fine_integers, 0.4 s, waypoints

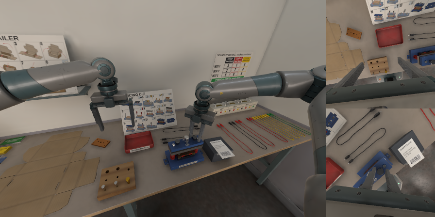R 517 -289 953, 0 0 -100, -76 -65 0, 35. L 586 89 1047, 0 0 -100, 0 -100 0, 128. Base. Camera 144 -23 1376, 84 -20 -50, -24 -97 0
51741,-28904,95261,-28544,13088,-10,3543,58596,8873,104702,-31395,-25,32,12800,0,0,0

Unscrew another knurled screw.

51778,-28890,95262,-25098,18878,10,43,58604,8888,104685,-31405,-24,16,12800,-7,14,4
